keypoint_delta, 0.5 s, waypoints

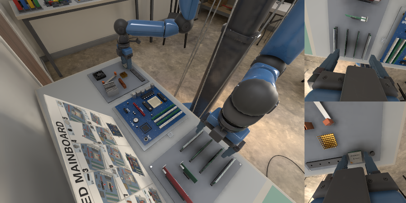R -146 535 719, 0 100 0, -62 0 78, 52. L 211 429 179, 0 100 0, -62 0 78, 94. Base. Camera 556, 2 78 62, 100 -3 0

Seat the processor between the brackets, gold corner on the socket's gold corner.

R500500500489500514511499486 L500500500 B500500500
